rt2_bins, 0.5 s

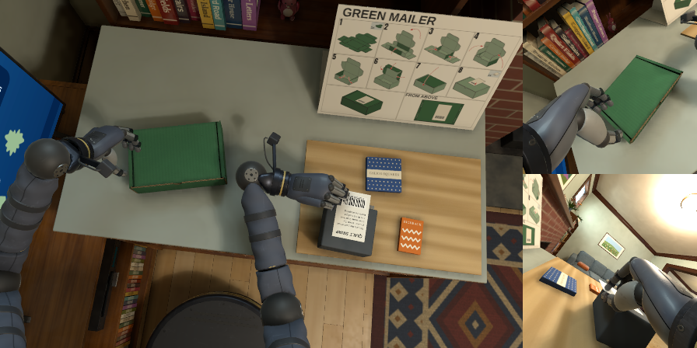R 561 -294 247, -8 -76 -64, -5 -64 77, 0, tips 15 37 124, 16 56 126, 6 44 73, -10 40 65, -21 39 58. L 571 206 305, -18 -18 -97, -97 21 14, 49, tips 15 -15 124, 21 -79 125, 4 -80 125, -12 -80 122, -27 -82 109. Base. Camera 351 -127 1214, 24 3 -97, 11 -99 0

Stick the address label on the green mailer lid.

0 127 128 140 128 128 128 254 128 128 128 128 128 128 128 128 128 128 128 128 128 128 128 128 128 128 128 128 128 123 128 128 128 128 128 128 128 128 128 128 128 128 128 128 128 128 128 128
